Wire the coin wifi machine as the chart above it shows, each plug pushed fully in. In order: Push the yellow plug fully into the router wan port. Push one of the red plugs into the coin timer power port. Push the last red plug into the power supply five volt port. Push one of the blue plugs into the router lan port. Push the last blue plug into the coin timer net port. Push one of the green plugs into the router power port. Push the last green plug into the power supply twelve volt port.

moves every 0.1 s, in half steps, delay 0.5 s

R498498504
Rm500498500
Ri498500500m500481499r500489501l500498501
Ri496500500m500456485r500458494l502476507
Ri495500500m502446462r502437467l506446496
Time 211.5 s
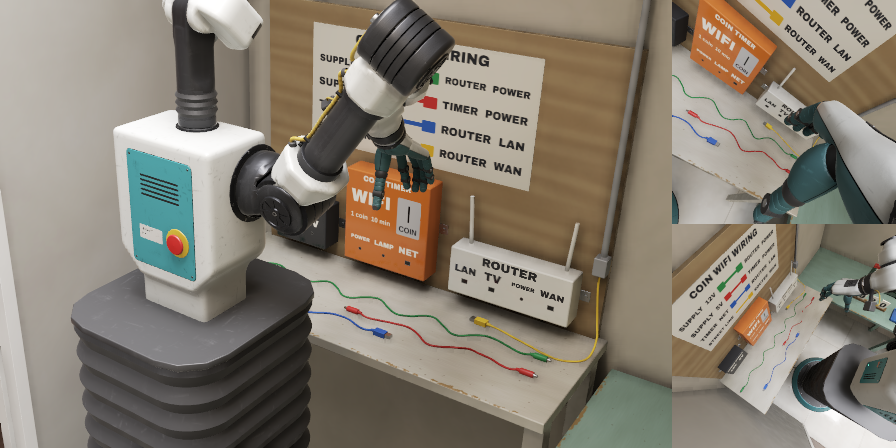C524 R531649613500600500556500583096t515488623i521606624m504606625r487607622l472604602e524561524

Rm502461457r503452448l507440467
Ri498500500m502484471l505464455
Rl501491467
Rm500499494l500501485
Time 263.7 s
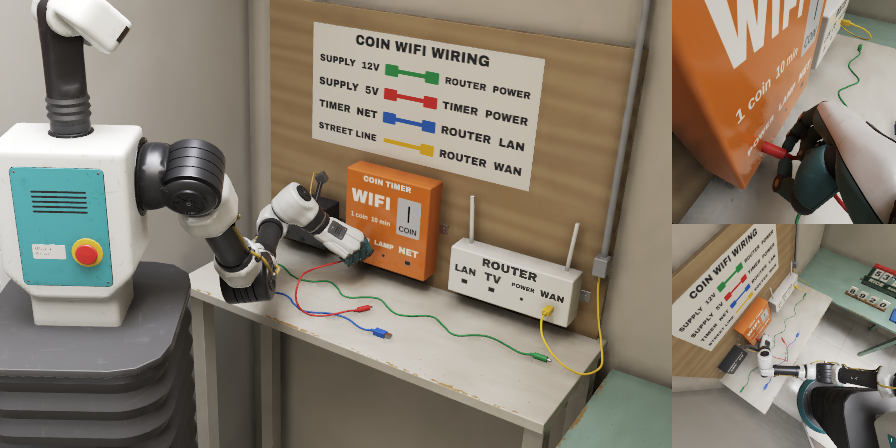C524 R518728706523586546590500455002t516534605i518560606m506543570r490541561l478540554e463696618

R502426422500514500500
R517432397500518500500
R528450394500518500500l501499501
R526472421498516499500
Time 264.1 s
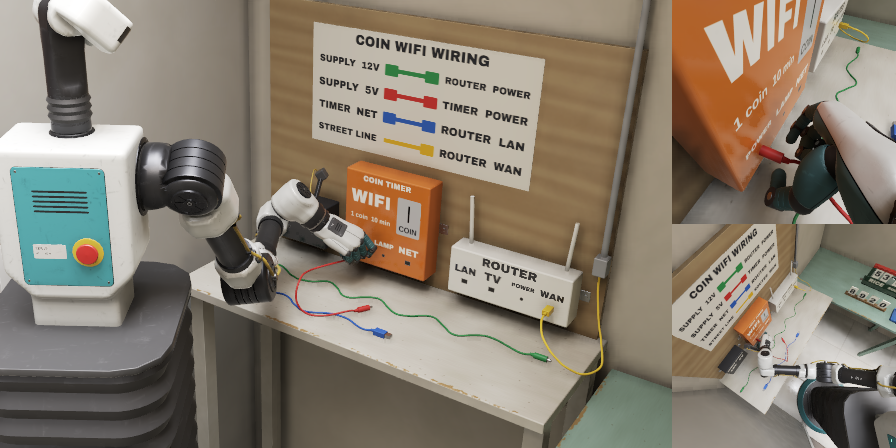C524 R517724704523586546589500455019t517523606i517571608m506543574r490540566l479540558e463697617

R516484456498512499500
R504494483
hold
R498498499500502500500
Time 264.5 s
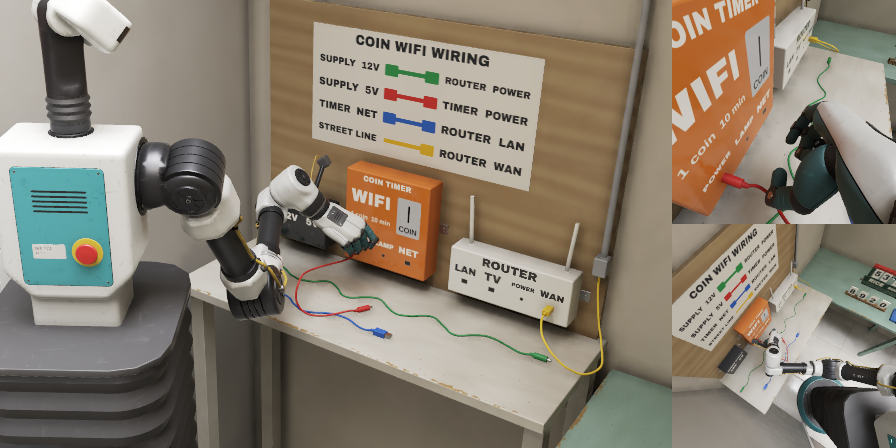C524 R520712686528585544584501446018t517523606i517570608m506543575r490540566l478540559e470700606

hold
hold
B500500505
B500500519
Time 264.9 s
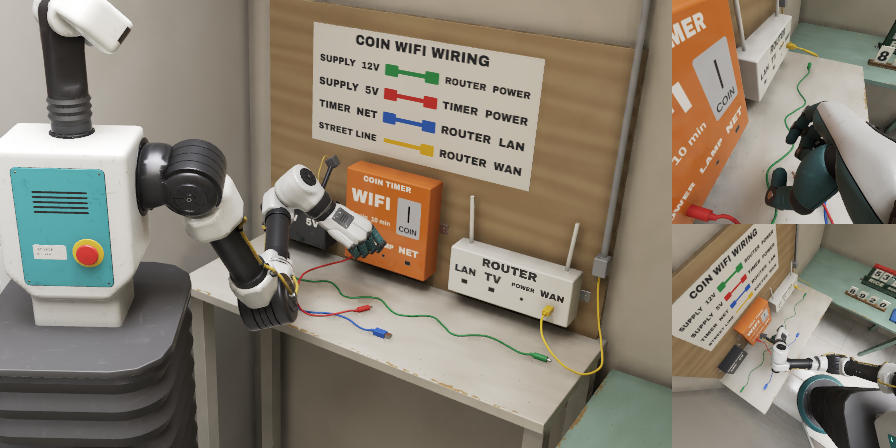C524 R522710681530586542581500442018t517523606i517570608m506543575r490540566l479539560e473701603

B500501537
B500501551
B500501555
B500501548
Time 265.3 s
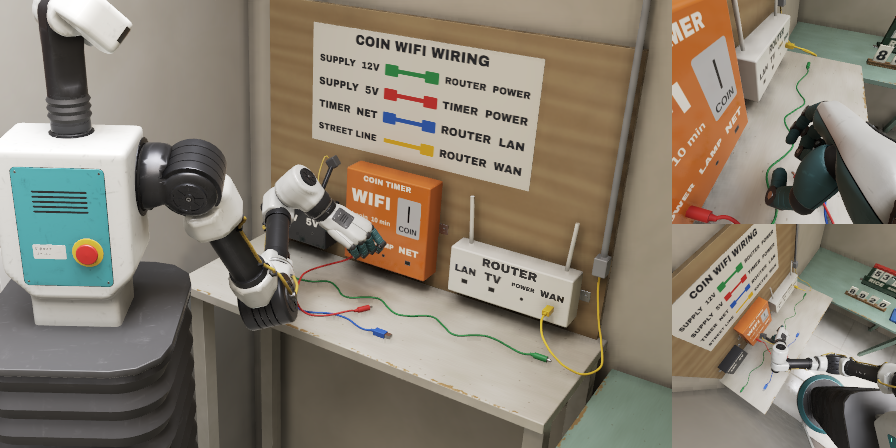C524 R522710681530586542581500441018t517523606i517570608m506543575r490540566l479539560e473700603

B500501534
B500500516
hold
hold
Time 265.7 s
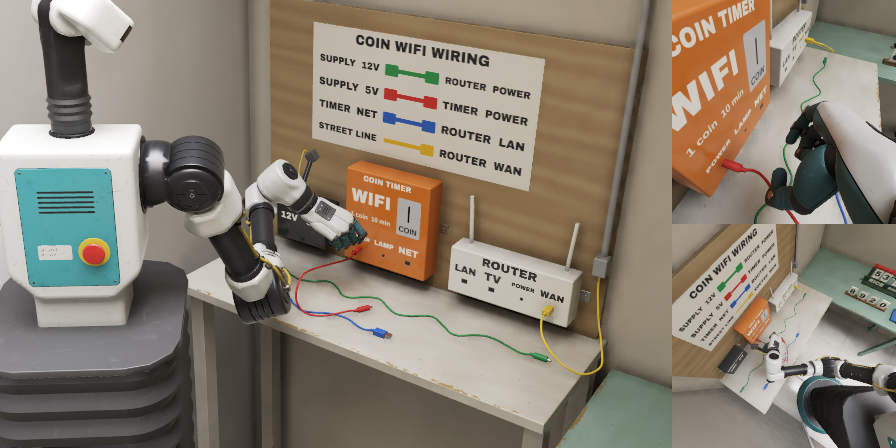C524 R506710696525586546588500452018t517523606i517570608m506543575r490540566l479539560e468700612

hold
hold
hold
R524512460500508500500
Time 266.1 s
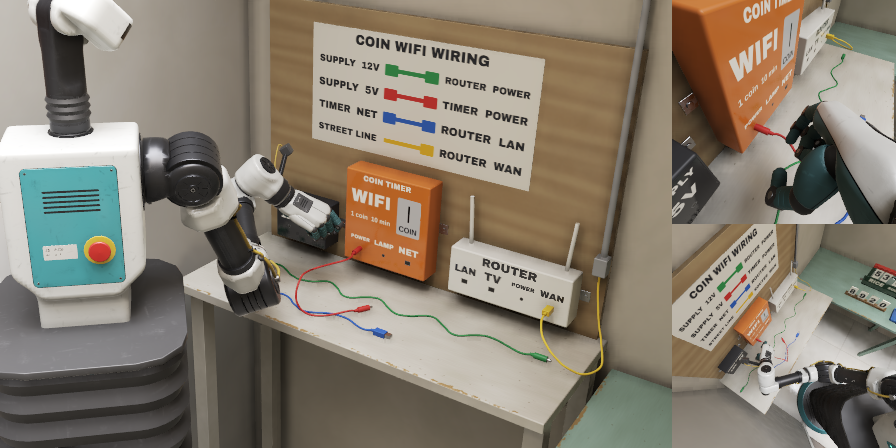C524 R498710702522586547591500458018t517523606i517570608m506543575r490540566l479539560e465700617

R553528420500516500500
R567540399502520499500
R565546400502520499500
R559558408500522500500
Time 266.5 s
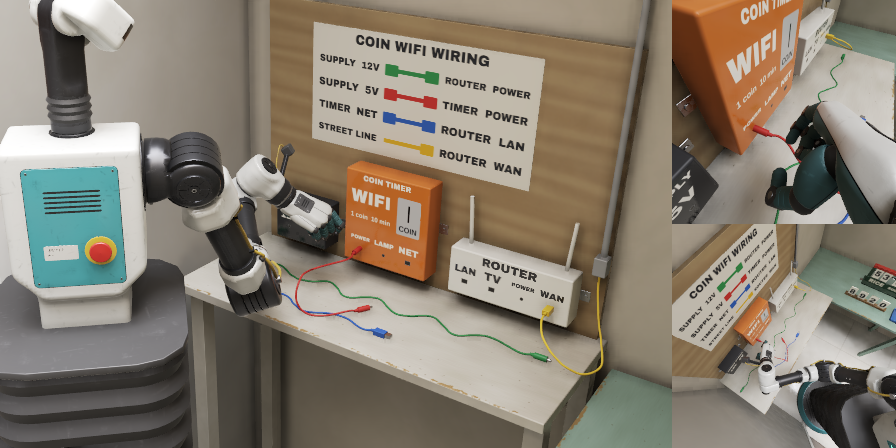C524 R499710702522586547591500458018t517523606i517570608m506543575r490540566l479539560e465700616

R552568416500524500500
R541586433500524500500
R530596452499520498500
R515570475499514498500
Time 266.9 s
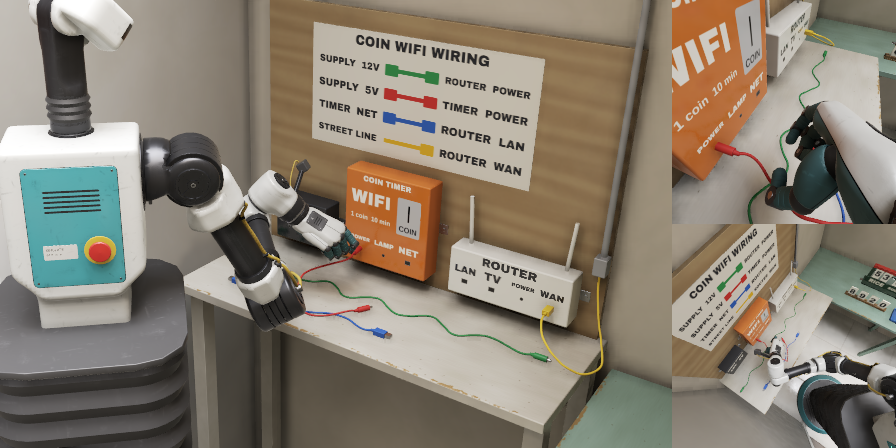C524 R509717687527585545586500448018t517523606i517570608m506543575r490540566l479539560e477701605

R504528492
hold
R497496500
hold
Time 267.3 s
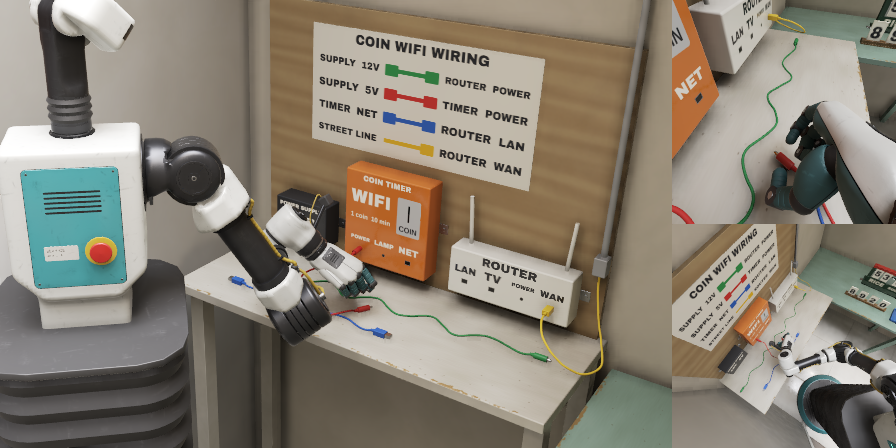C524 R520732671534585541576500436018t517523606i517570608m506543575r490540566l479539560e488698590

hold
hold
hold
hold
R497498503
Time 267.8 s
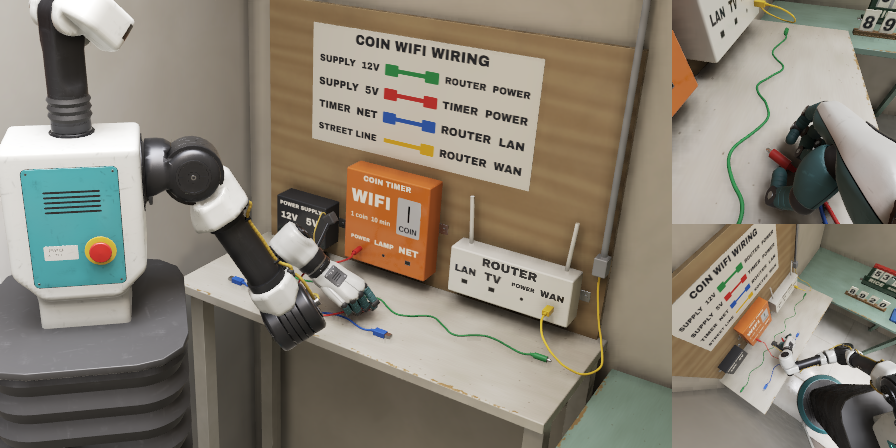C524 R521739669536585539574500432018t517523606i517570608m506543575r490540566l479539560e486699588

hold
R497498503
hold
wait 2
R499502498500502500500
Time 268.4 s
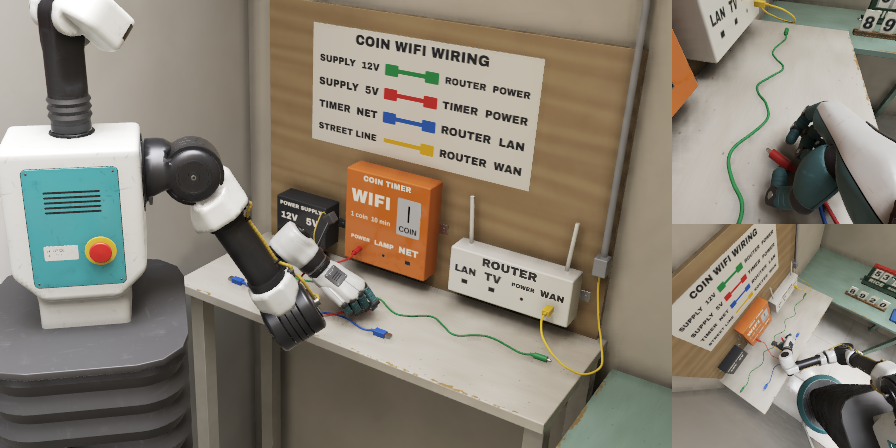C524 R521739669536585539574500432018t517523606i517570608m506543575r490540566l479539560e485700588

R499508498
R497514500500502500500
R497516500
R497514500
R497512500
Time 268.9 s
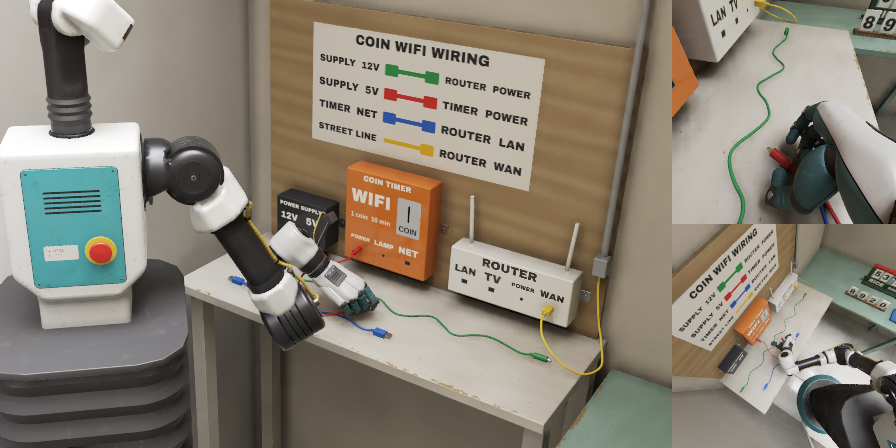C524 R521739669536585539573500432018t517523606i517570608m506543575r490540566l479539560e485700589

R498506501
hold
hold
hold
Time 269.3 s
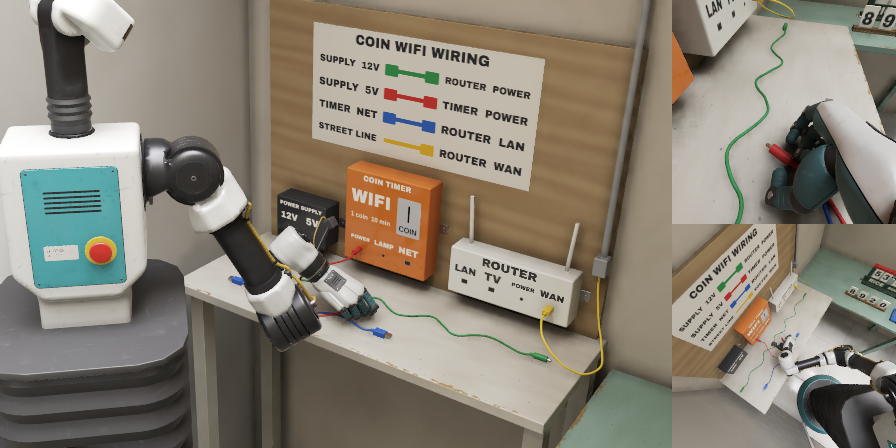C524 R521743669536585538573500431018t517523606i517570608m506543575r490540566l479539560e483701589

hold
hold
hold
R499500498t500501500
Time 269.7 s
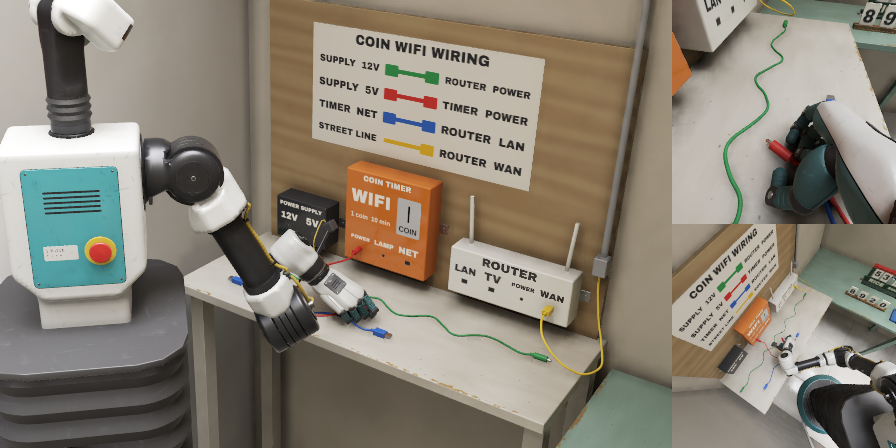C524 R521744669536585538573500431018t517523606i517570608m506543575r490540566l479539560e483701589

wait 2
Rt499501500i500499500
Rt500505500i500495500
hold
Ri500495500
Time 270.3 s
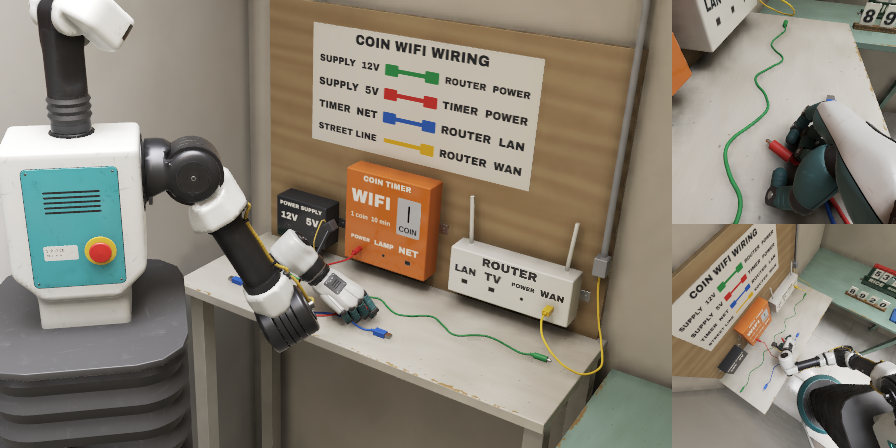C524 R521744669536585539573500432018t517524606i517570607m506543575r490540566l479539560e483701589

Ri501495500
Rt500502500
Rt500502500i501495500
Rt499503500i500495500
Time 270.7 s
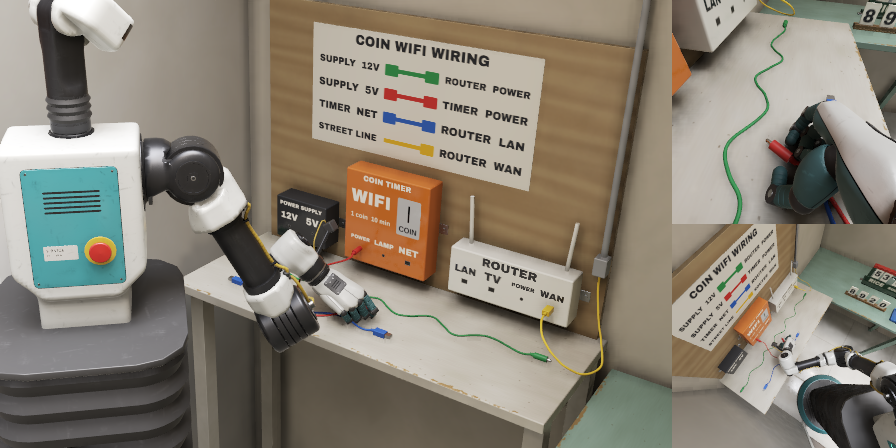C524 R521744669536585539573500432014t518526606i517567607m506543575r490540566l479539560e483701589

Rt499504500i500495500
Ri500495500
Rt500500499i500499499m500500499
R498496501t500504498i501495498m500500498r500500498l500500498
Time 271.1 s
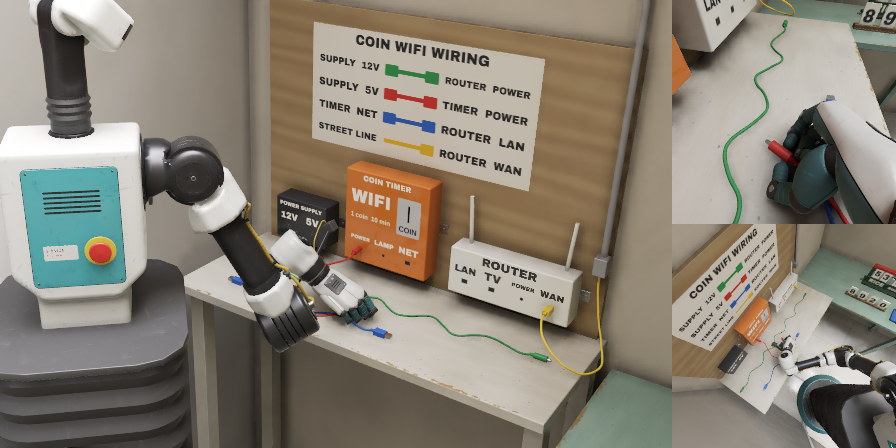C524 R521744669536585538573500431007t518530606i518561608m506543575r490540566l479539560e483701589

R498490501t501508497i502493496m500500497r500500497l500500497
R498480501t500506498i501494497m500500497r500500497l501500497
R497474500t500503499i500496498m500500497r500500497l501501497
R497466500m500500497r500500497
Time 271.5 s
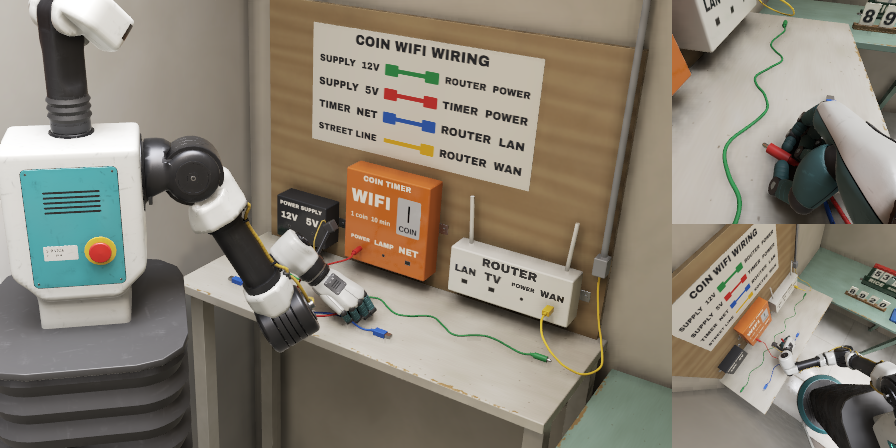C524 R521744669536585538573500431003t518532606i518557608m506543574r490540566l479539560e483701589

R497462500t500503499m500500497r500500497l500500498
R498472501i501495498m500500497l500500498
hold
Rm500501498r500501499l500501499
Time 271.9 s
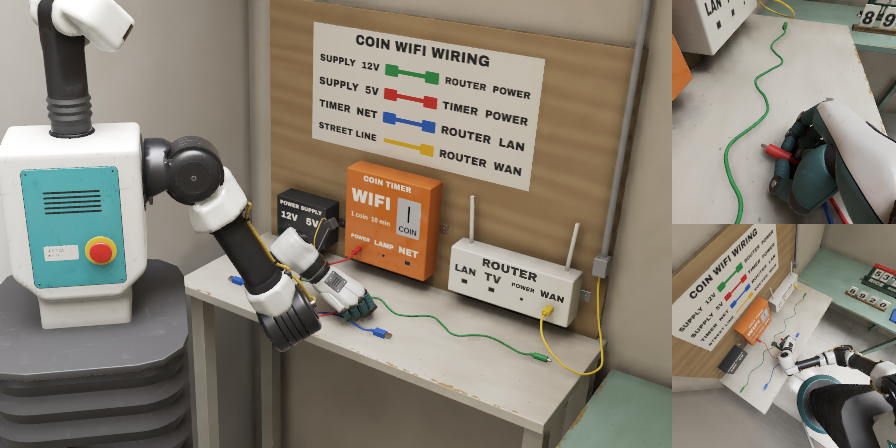C524 R521742669536585538573500431001t518534606i518557608m506543571r490540563l479539556e484700589

hold
hold
R492456522500492500500m500500499r499501499
R484418544498484501500
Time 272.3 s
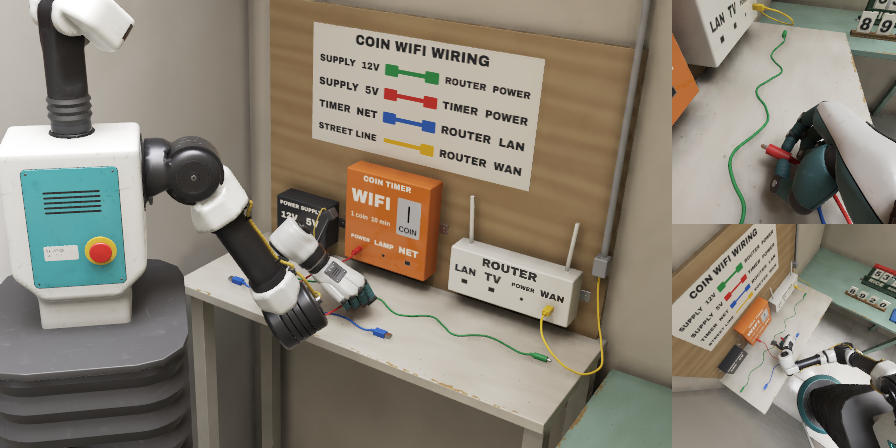C524 R521737669536585538573500431001t517534606i518557609m506543567r490540560l479540554e486699589

R469408567498480501500
R455430578497480503500r500501499
R442446587498482501500
R434458590498484501500
R429470590498488501500
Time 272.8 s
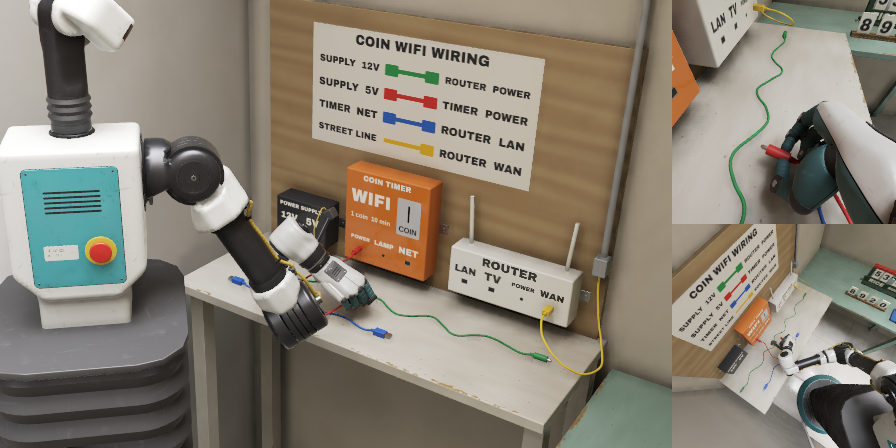C524 R520732672535585540575500434002t517534606i518557609m506544565r490541559l479541553e488698592

R426476589500490500500
R420488586500490500500
R419500582500492500500
R423522579500494500500
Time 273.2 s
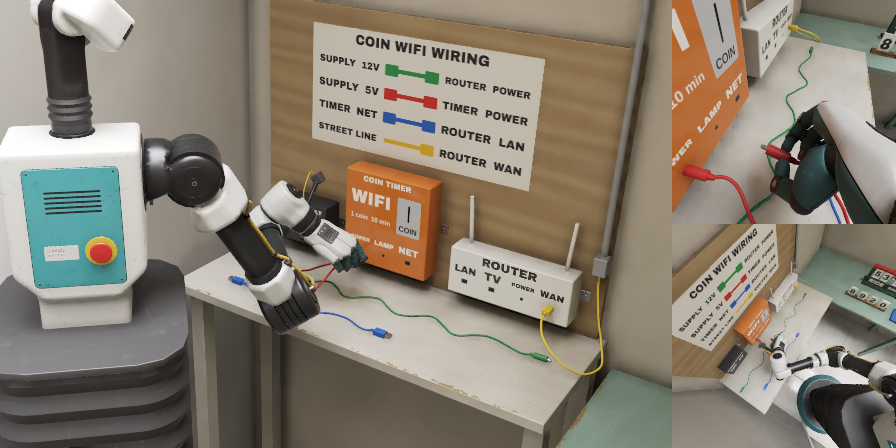C524 R511719688528586542583500444002t517534606i518557609m506544565r490542558l479541553e476700607

R434538574500496500500
R462544557
R488538539t501504498i501494497m500500499l500501499
R504528520t501506497i501493496r500501499
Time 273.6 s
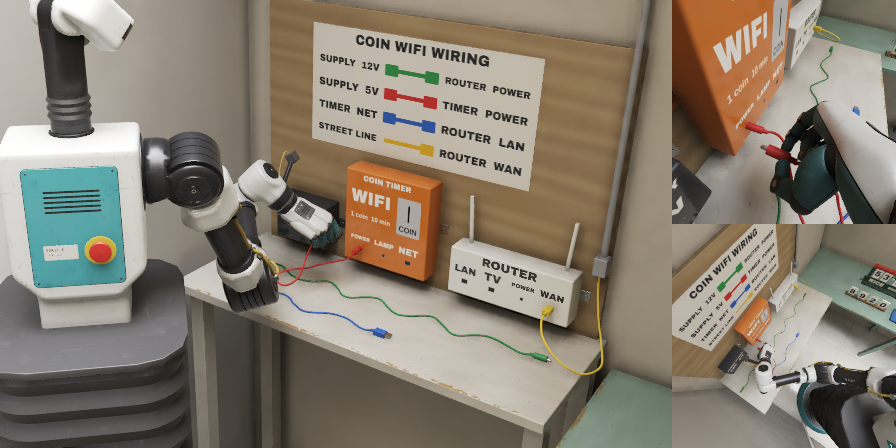C524 R498715704525587543587500450002t517534606i518557609m506544565r490542558l479541553e461700620

R505516512i501492496m500501498r500501498l500501499
Rt501504498i501495497l500500499
R500498500t501503499m500501500r499500500
Rm500500501r500499501l501500501
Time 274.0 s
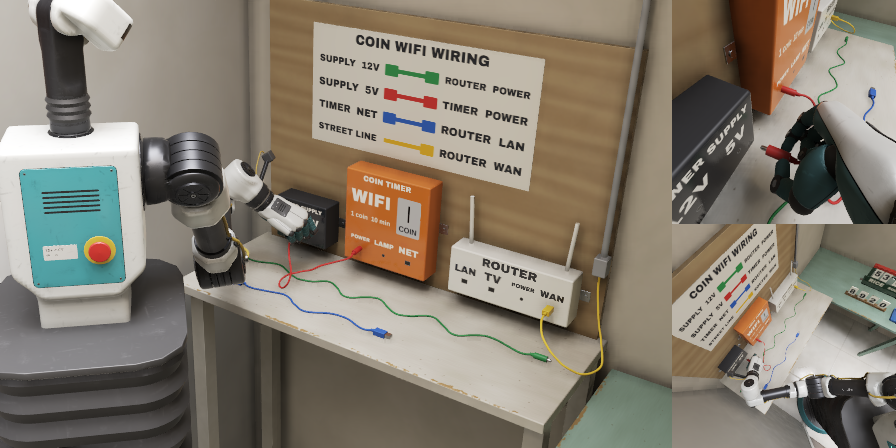C524 R485723720524587543588499453002t517534606i519557609m506544565r490542558l479541553e447693633

hold
Rm500499501
hold
R497496497
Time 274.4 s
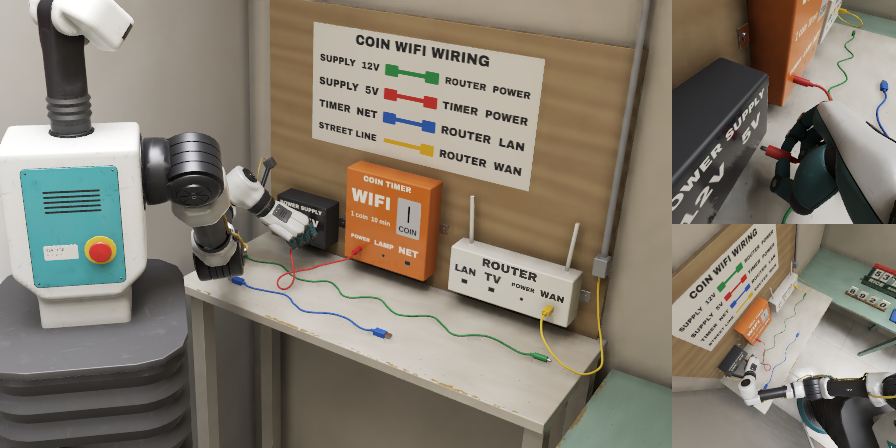C524 R486727723523587543588500453002t517534606i518557609m506545563r490543556l478542551e447692634

R498496494
hold
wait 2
R500494500503502497500
R503494503506504495500
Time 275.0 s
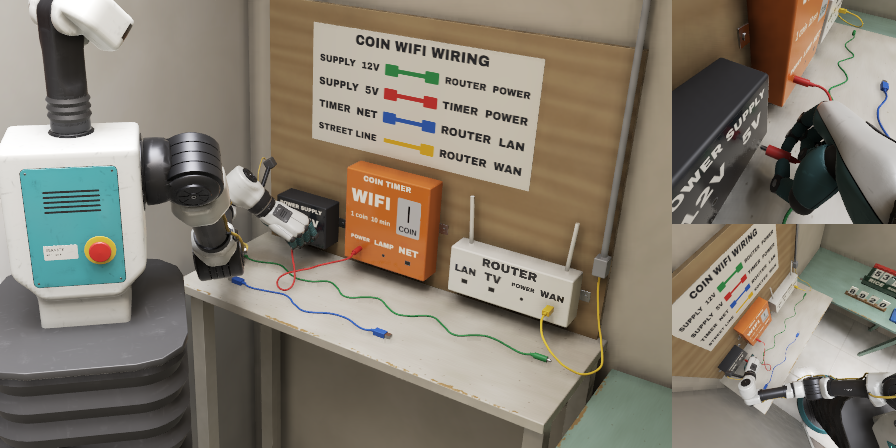C524 R486727723523587543588500453001t517534606i518557609m506544565r490542558l479542552e447692634

R504496505505504496500
R505496506
R505494506
R502496506
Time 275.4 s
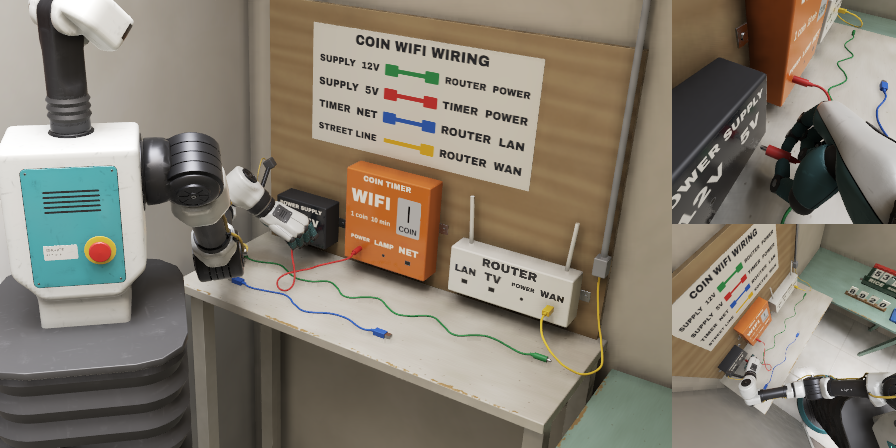C524 R486727722523587543588500453001t517534606i518557609m506544565r490542558l479542552e447693634

R503498503
R503496503
R503494503
R501494504
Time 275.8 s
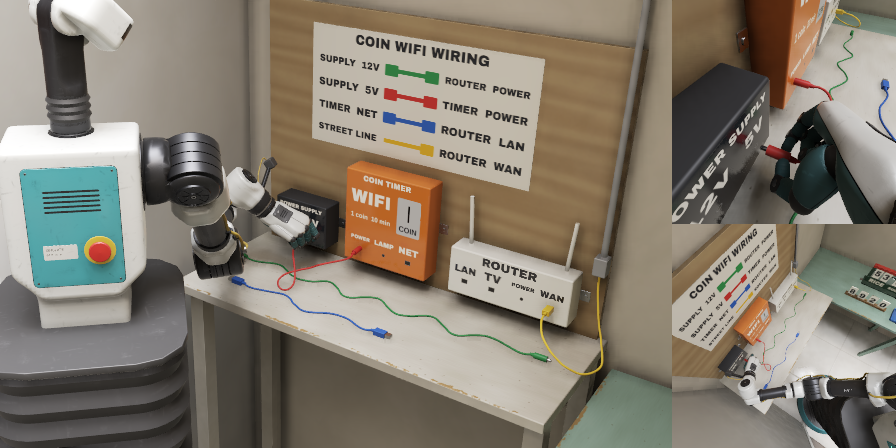C524 R487726724526585545587499451001t517534606i518557608m506544565r490542558l479542552e447691635

R503496503
R501496502t501504498i501494497l500499500
Rt501505498i501493497m500500499r500501499l500500499
Rt501506497i501492496
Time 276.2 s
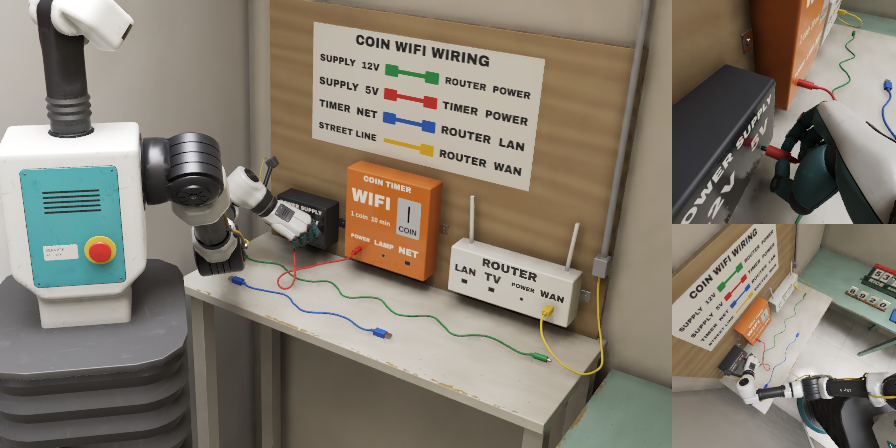C524 R488727725526585545587499451001t517534606i518557608m506544565r490542558l479542552e447690637

Ri502492496m500501499
Rt502514493i503485491m500500501l500500501
R497496503t503522486i505478483r500499501
Rt504527482i506474478
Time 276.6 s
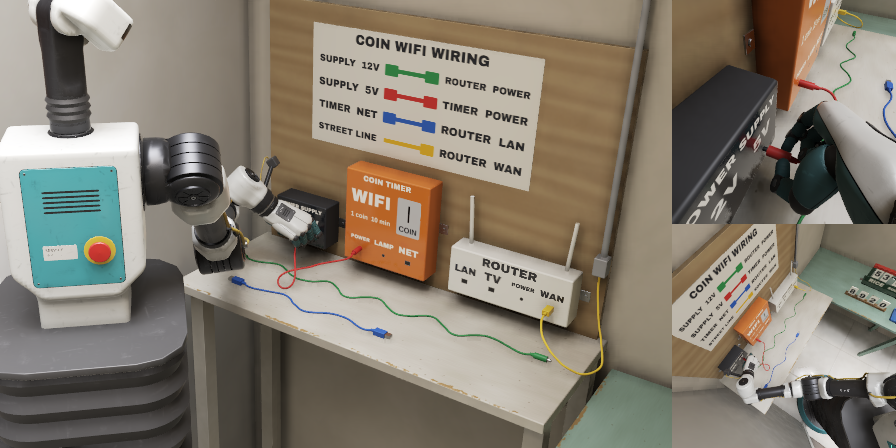C524 R488727726526585545587499451001t517534606i518557608m507544564r490542557l478541552e447690637

Rt505527481i506473477m500500499r500500499l500500499
R497494503m500501498
R498494507
R499494508i507472477
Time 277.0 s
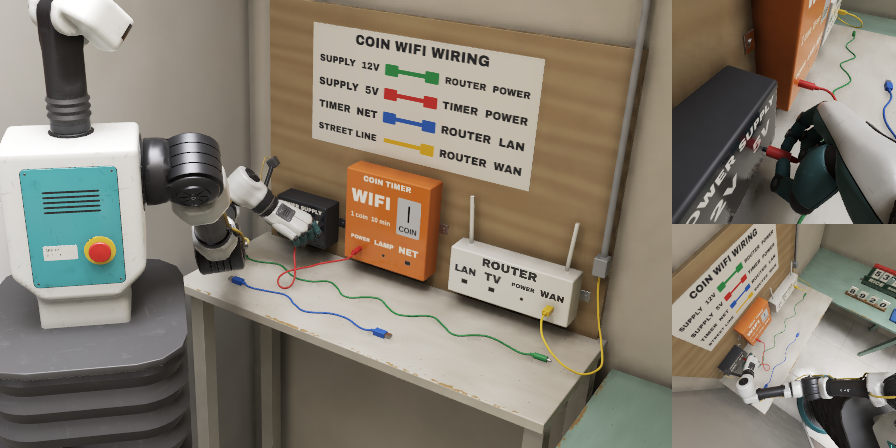C524 R488727725526585545587499451001t517535605i519557609m506545564r490543557l478542552e447690637

R499494511
R500496513
R500494516
R501494517
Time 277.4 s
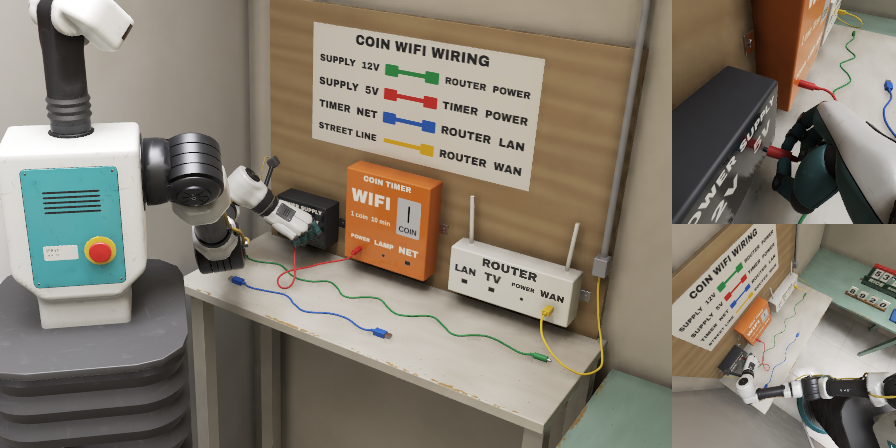C524 R489727726526585545587499450000t516536606i518558609m507545563r490543556l478542551e447690637

R501494517
R501494517
R501494520
R502494522
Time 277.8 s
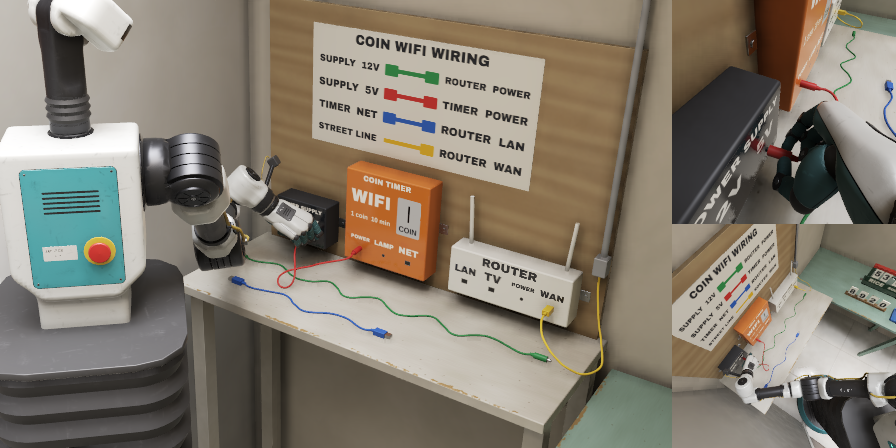C524 R489727726527586545587499450000t516537606i518558609m507545563r490543556l478542551e447689638

R505492525
R505492525
hold
hold
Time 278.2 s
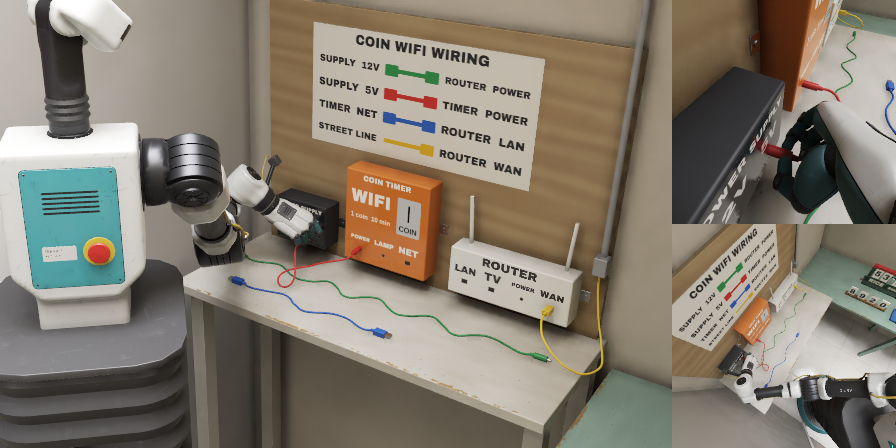C524 R489727727527586544586499450000t516537605i518559609m507545563r490543556l478542551e447687640

hold
R504492515
R504492507
R503492500
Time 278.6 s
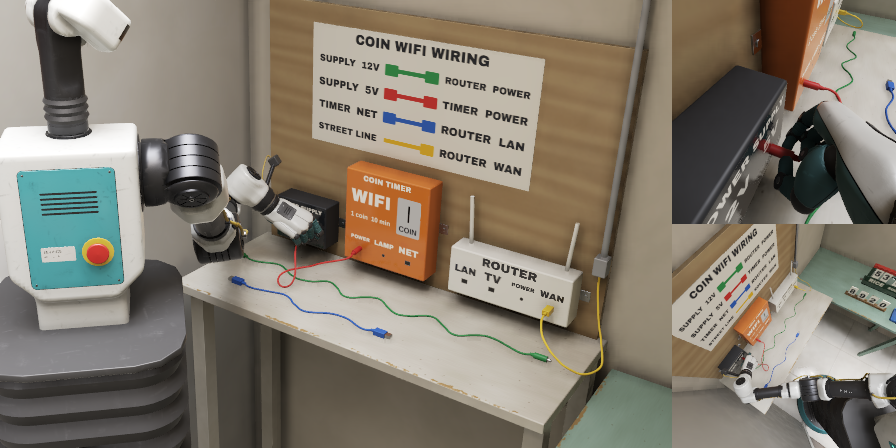C524 R489727728527586544586499450000t515538605i518559609m507545563r490543556l478542551e446686641

R502494496
R501494494
hold
hold
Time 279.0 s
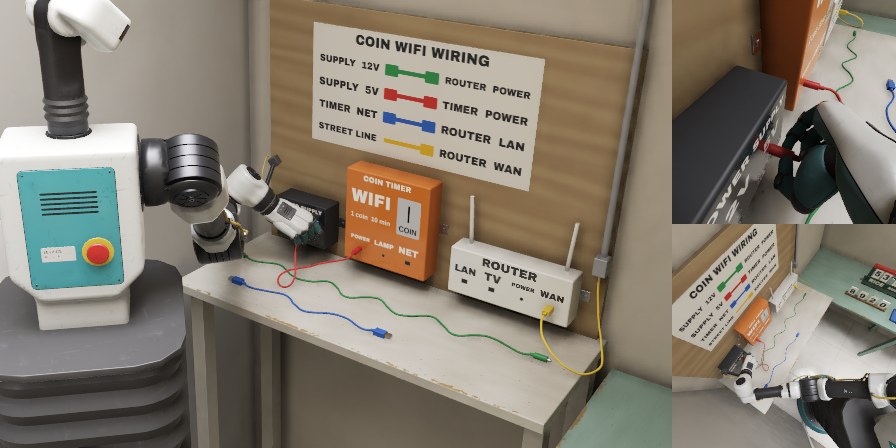C524 R489727728527586545587499450000t515538605i518559609m507545563r490543556l478542551e447687640

Rt505525482i507472478
Rt504517489i505479485m500499502r500500502l501499501
R502492499t502502499i501496495m500498507r500499504l501497503
Rt501491499i499510498m500500508r500499506l501498507
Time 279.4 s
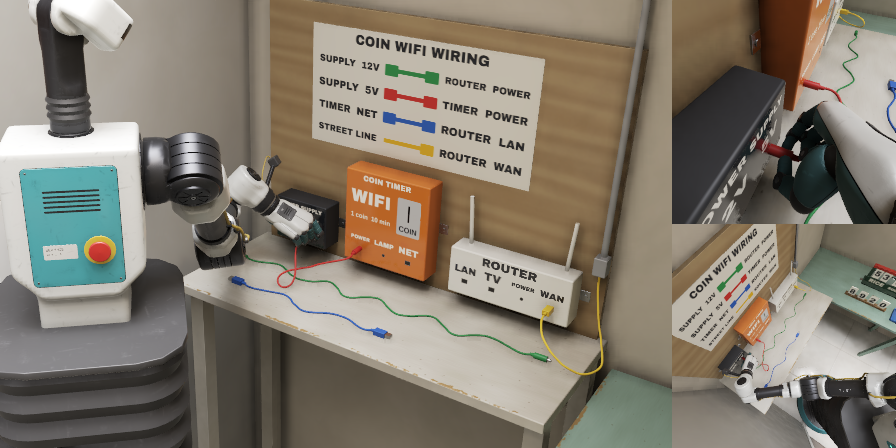C524 R489727727526585545587499450000t516538605i518559609m507545563r490543556l478542551e447689639

R499488498t500486502i499513499m500500506r500499505
R498486494t500486502i498513500m500501504l500500504
R494476489t500494501i500504500m500499504r499500503
R493464482l500500501
R497446458r500500502
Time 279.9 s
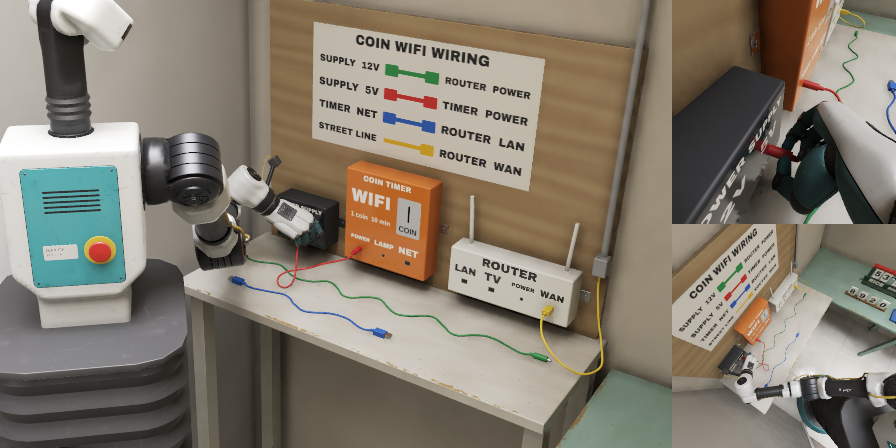C524 R489727727526585545587499451002t517535605i518560607m507544569r490541560l479539555e447689639

R505432431i500499501r500499501
R519436412
R533454408r500499501
R530474432
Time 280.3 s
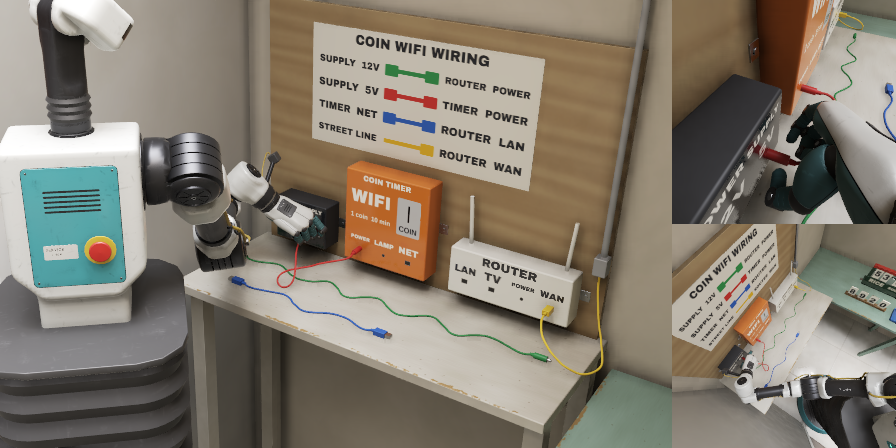C524 R489723726526585545587499451019t517523607i517571607m507544574r490541564l478539559e447689638

R515488467
hold
hold
hold
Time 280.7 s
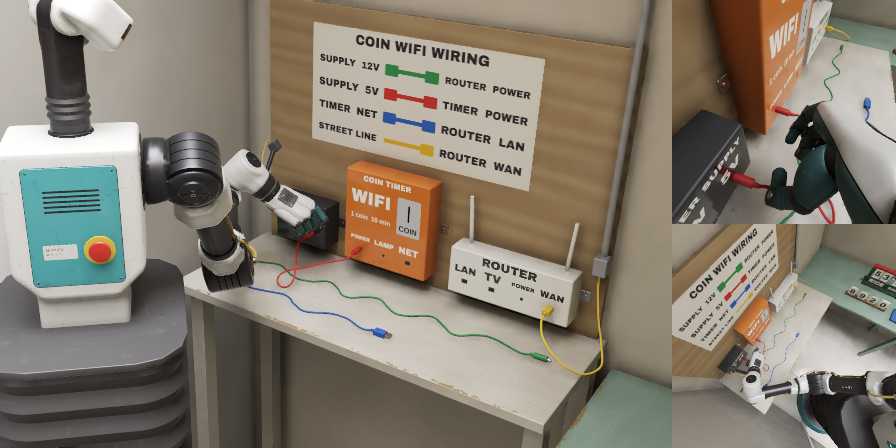C524 R491712713526585545587500451018t517523606i517570608m507543575r490540566l478539559e452696629

hold
hold
B500500494
B500500481
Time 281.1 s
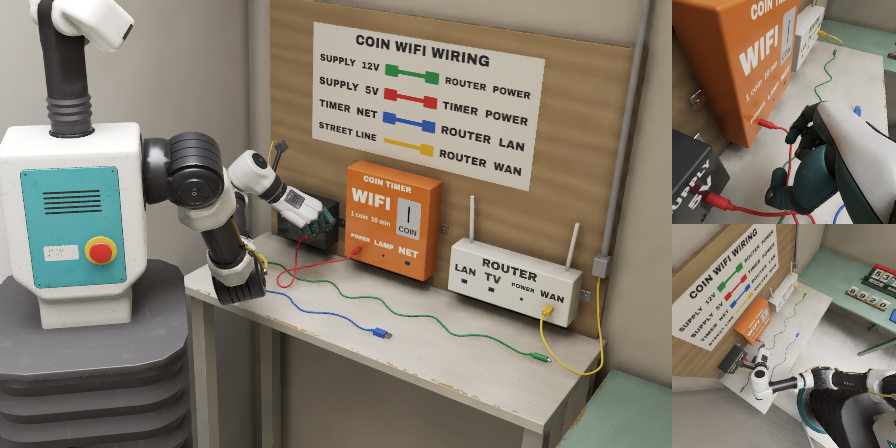C524 R494710707526585545587499451018t517523606i517570608m507543575r490540566l478539559e458699623

B500500465
B499500450
B499500438
B499501431
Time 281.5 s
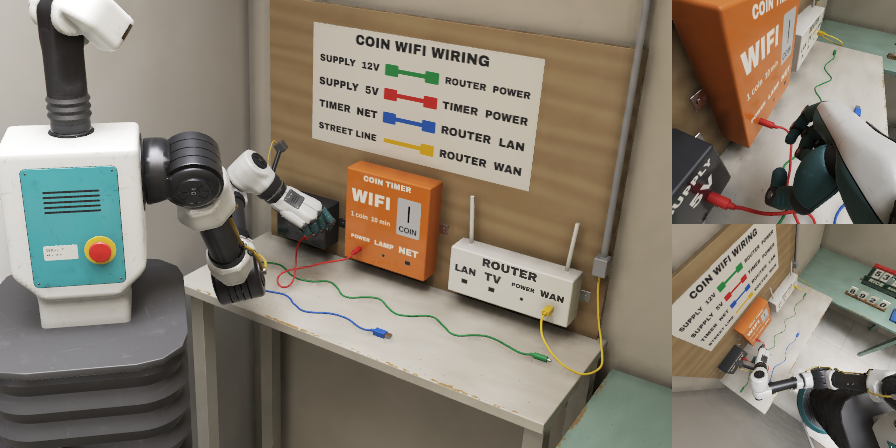C524 R494710707526585545587499451018t517523606i517570608m507543575r490540566l478539559e457699623

B499501429
B499500432
B500500440
B500500452
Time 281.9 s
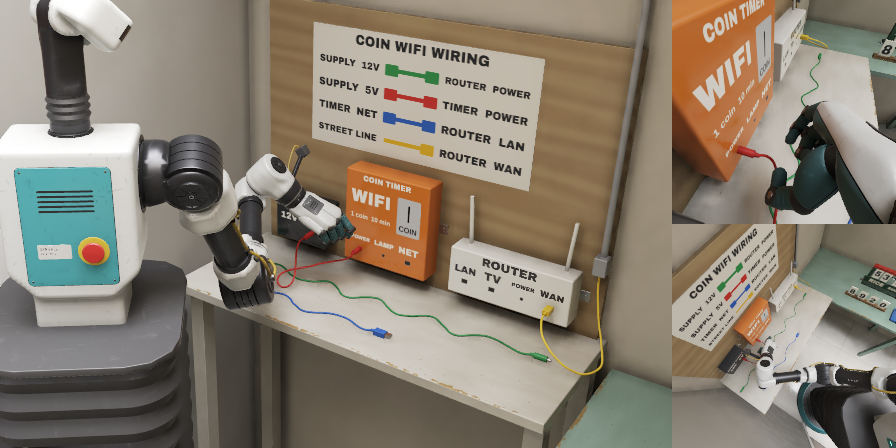C524 R512710692532585541579499439018t517523606i517570608m507543575r490540566l478539559e464699615

B500500466
B500500484
hold
hold
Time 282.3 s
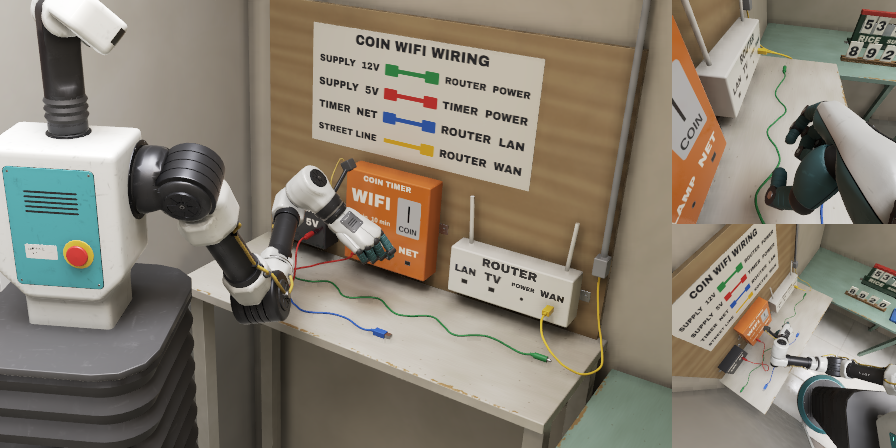C524 R533710668539585534566499425018t517523606i517570608m507543575r490540566l478539559e471699601

hold
hold
hold
R481532467500520500500
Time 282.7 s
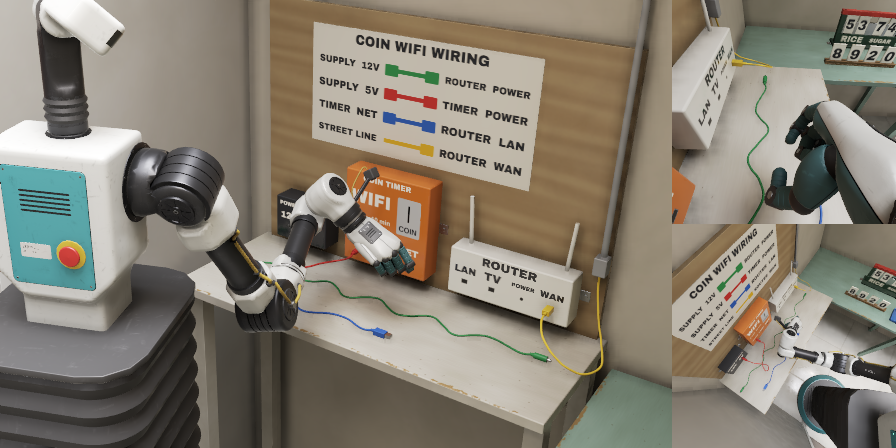C524 R539710659541585531561499421018t517523606i517570608m507543575r490540566l478539559e473699596

R464568440501542498500
R458598430501554498500
R465598443501552498500
R475596462502542501500
R486584479502530501500
